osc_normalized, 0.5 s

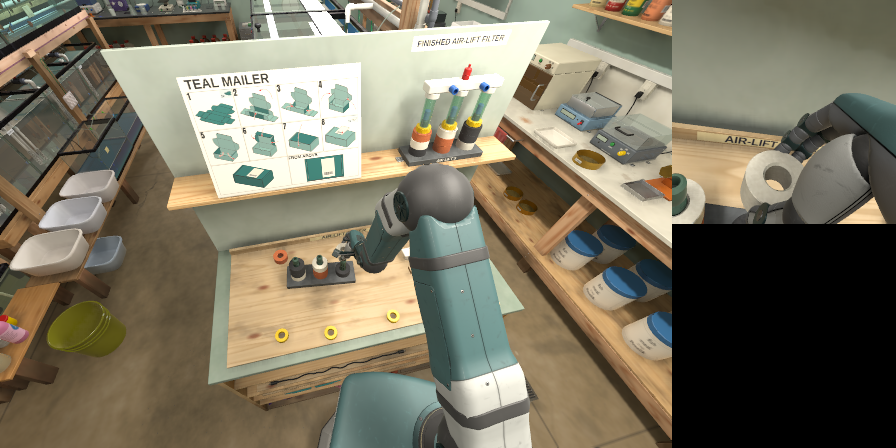R 534 288 1053, 7 42 -90, 100 2 9, 47, tips 15 15 124, 21 77 125, 4 77 125. Base. Head 14 49. Camera 15 191 1808, 63 15 -76, 23 -97 0

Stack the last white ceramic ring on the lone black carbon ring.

[-0.006, 0.002, -0.222, 0.000, 0.000, 0.000, 0.32, 0.000, 0.000, 0.000, 0.000, 0.000, 0.000, 0.000, 0.000, 0.000, 0.000, 0.000, 0.000, 0.000, 0.000]
